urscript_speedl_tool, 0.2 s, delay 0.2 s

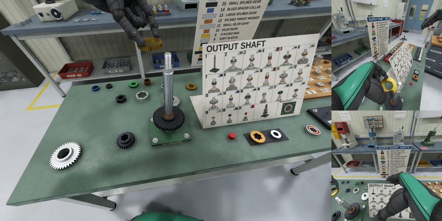R 300 -30 279, -61 79 7, 11 0 99, 96, tips 15 -12 123, 21 106 124, 4 106 125, -13 107 122, -28 104 102. L -42 97 304, 53 79 -32, -51 0 -86, 23, tips 15 -21 124, 15 -73 126, 6 -45 63, -10 -43 56, -22 -42 51. Base. Camera 431, -2 75 66, 100 3 0

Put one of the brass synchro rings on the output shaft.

speedl(in_tool([0.000, 0.000, 0.000, 0.00, 0.00, 0.00]), a=5) # right
rq_move(0) # right
set_thumb([0.000, 0.000, 0.000]) # right
set_index([0.000, 0.000, 0.000]) # right
set_middle([0.000, 0.000, 0.000]) # right
set_ring([0.000, 0.000, 0.000]) # right
set_little([0.000, 0.000, 0.000]) # right
speedl(in_tool([0.037, -0.005, 0.026, 0.00, 0.00, 0.00]), a=5) # left
rq_move(233) # left
set_thumb([0.000, 0.000, 0.000]) # left
set_index([0.000, 0.000, 0.000]) # left
set_middle([0.000, 0.000, 0.000]) # left
set_ring([0.000, 0.000, 0.000]) # left
set_little([0.000, 0.000, 0.000]) # left
set_base([0.000, 0.000, 0.00])
